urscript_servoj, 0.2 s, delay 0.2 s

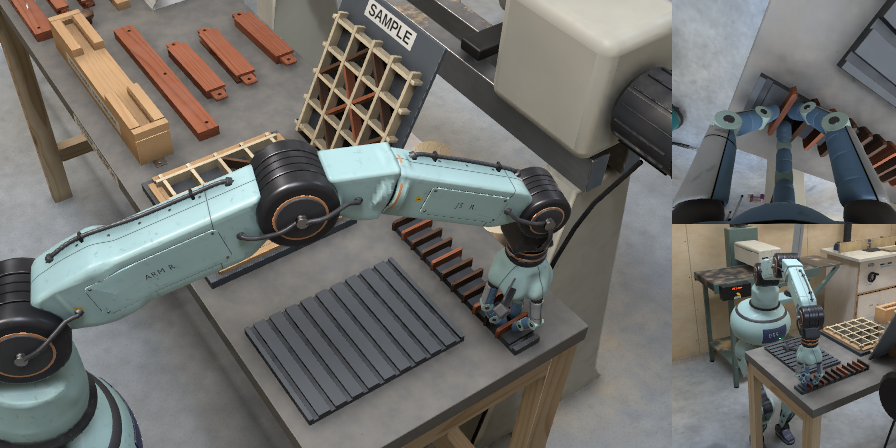R joints 19 56 47 3 68 -109, 620 -221 31, 0 -1 -100, 1 100 -1, 12, tips 0 -14 146, 11 7 147, -13 7 147. Torso joints 244. Base. Camera -65 -781 1092, 38 59 -71, 84 -55 -1
servoj([0.3308, 0.9691, 0.8288, 0.0493, 1.1911, -1.9098])
rq_move(233)
set_thumb([0.000, -0.014, 0.146])
set_index([0.011, 0.007, 0.147])
set_middle([-0.013, 0.007, 0.147])
set_torso([0.244])
set_base([0.000, 0.000, 0.0000])

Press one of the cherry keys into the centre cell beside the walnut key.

rq_move(246)
set_thumb([0.000, -0.015, 0.147])
set_index([0.009, 0.005, 0.147])
set_middle([-0.005, 0.002, 0.146])
set_base([0.000, 0.000, 0.0001])
